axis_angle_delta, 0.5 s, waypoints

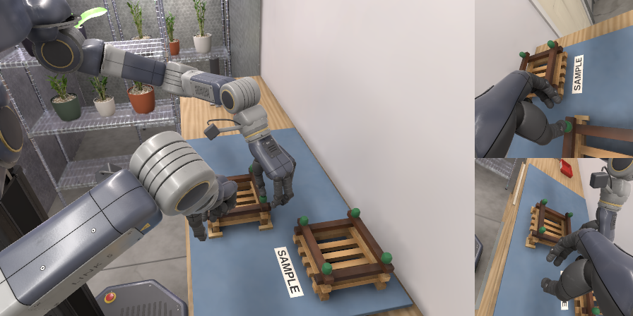R 369 -232 188, 0 0 -100, 34 94 0, 27, tips 15 26 125, 24 67 125, 7 68 125, -10 40 66, -22 39 60. L 521 -113 117, 0 0 -100, -51 86 0, 27, tips 15 -26 124, 24 -68 125, 6 -68 126, -10 -40 66, -21 -39 60. Base. Camera 373 -596 586, 13 80 -58, 98 -18 -3

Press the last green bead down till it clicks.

right position: 0.3 -0.1 -0.1; rotation: -0.23 0.55 0.81 0.3; gripper: 2.6; thumb: 0.0 0.0 0.0; index: 0.0 0.0 0.0; ring: 0.0 0.0 0.0; little: 0.0 0.0 0.0
left position: 0.2 0.1 -0.2; rotation: 0.48 -0.87 0.07 0.5; gripper: 2.8; thumb: 0.1 0.0 0.1; index: 0.0 0.1 0.0; middle: 0.0 0.0 0.0; ring: 0.0 0.0 0.0; little: 0.0 0.0 0.0
base: 0.0 0.0 0.0
